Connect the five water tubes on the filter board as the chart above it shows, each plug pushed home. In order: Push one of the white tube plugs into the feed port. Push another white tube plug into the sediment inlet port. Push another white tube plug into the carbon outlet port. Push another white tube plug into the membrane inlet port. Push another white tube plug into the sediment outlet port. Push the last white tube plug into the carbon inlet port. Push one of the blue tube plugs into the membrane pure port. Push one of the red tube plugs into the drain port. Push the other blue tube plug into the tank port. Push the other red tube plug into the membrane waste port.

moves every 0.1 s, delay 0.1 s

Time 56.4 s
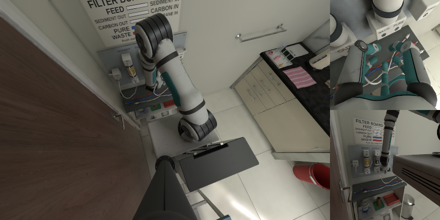C569 R491706395518569570548556432041t500471646i527491646m516523647r483523646l473491647e496563331

R513519502502518507500
R512519502502517507500
R512519502502517507500
R512518503503518507500
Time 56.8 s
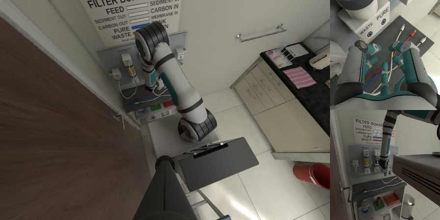C569 R496715397528570565523561424041t500471646i527491646m516523647r483523646l473491647e493571336

R512517502503518507500
R512516502503517506500
R513516503503517506500
R513516502503517506500
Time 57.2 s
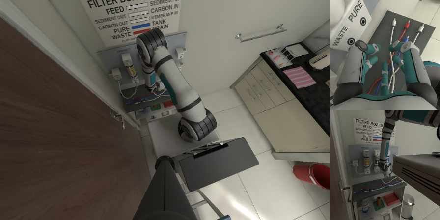C569 R502724398539571559493566425041t500471646i527491646m516523647r483523646l473491647e492581341

R513515502504517506500
R513515502504518506500
R513515502504518506500
R513515502505517506500
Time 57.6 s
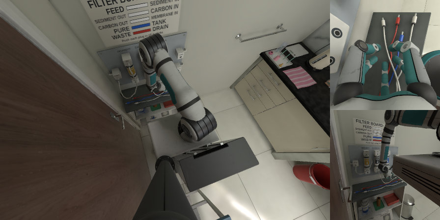C569 R507731399548572551467568435041t500471646i527491646m516523647r483523646l473491647e493588345

R513514502505517505500
R513514502505517505500
R512514502504516505500
R511512502504515504500
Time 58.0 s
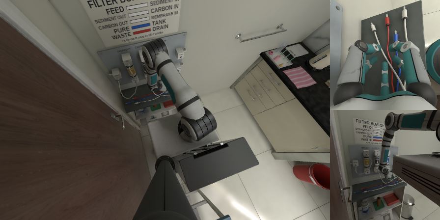C569 R512737400554572544450569449041t500471646i527491646m516523647r483523646l473491647e494593347

R508507501503510503500
R504503500502505502500
R502501499
hold
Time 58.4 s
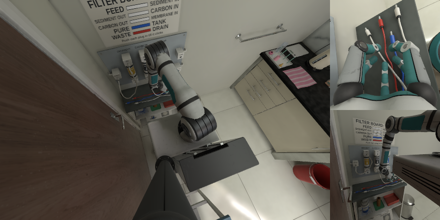C569 R515740400556572540441569458041t500471646i527491646m516523647r483523646l473491647e495597349

hold
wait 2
R512500513501497498500t500503500i497501500m498497500r502498500l503501500
R523502526502494497500t500504500i496502500m497496500r503496500l505502500
R529504531502493497500t500504500i496502500m497496500
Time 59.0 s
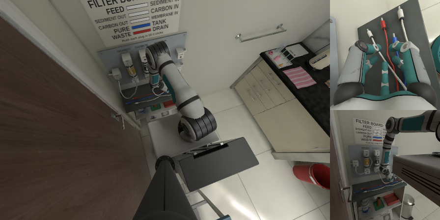C569 R518740405556571542443571457039t500473646i526491647m516522647r484522647l474492647e497598350

R528504530502493497500t500500501i499501499m499499499r501499499l501500499
R526504530503494497500t500507497i490503495m494491495r506492495l510503495
R523505529503494497500t500501500i499500500m500499500r501499500l501500500
R518506525t500503499i497501499m498497499r502498499l503501499
